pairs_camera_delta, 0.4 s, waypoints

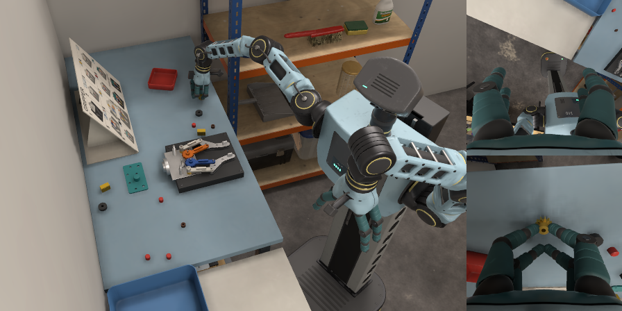R -148 -251 1985, -19 67 71, 29 73 -62, 10, tips 18 -14 130, 19 13 130, -19 6 128, -19 -6 128. L 237 136 999, -2 65 76, -65 -59 49, 112, tips 19 66 131, 19 -66 131, -19 -66 131, -19 66 131. Base. Camera 1375, 2 -65 -76

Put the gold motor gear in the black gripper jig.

R: position x=+2 y=-33 z=-39 rotation rx=+0.0 ry=-0.1 rz=+0.1 grip=-10 thumb thumb_x=+0 thumb_y=+2 thumb_z=+0 index index_x=+0 index_y=-5 index_z=-1 middle middle_x=+0 middle_y=+1 middle_z=+1 ring ring_x=+0 ring_y=-2 ring_z=+0 | L: position x=+1 y=+1 z=-1 rotation rx=+0.0 ry=-0.1 rz=+0.0 | base forward=+0 left=+0 turn_left=+0.0
